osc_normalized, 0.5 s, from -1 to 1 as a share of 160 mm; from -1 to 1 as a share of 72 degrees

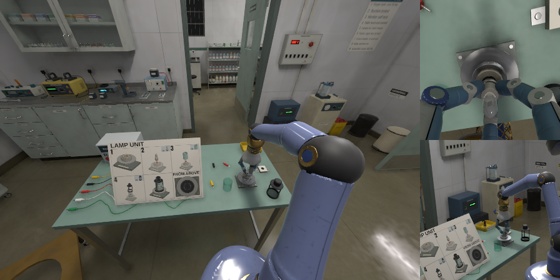R 514 -65 900, 0 0 -100, -62 -79 0, 14, tips 0 -16 146, 13 8 146, -12 7 145. Camera 28 148 1467, 81 -2 -59, -3 -100 0

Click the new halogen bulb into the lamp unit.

[0.000, 0.001, -0.077, 0.000, 0.000, 0.000, 1.00, 0.000, 0.004, 0.001, -0.005, 0.005, 0.001, -0.001, 0.000, 0.001]
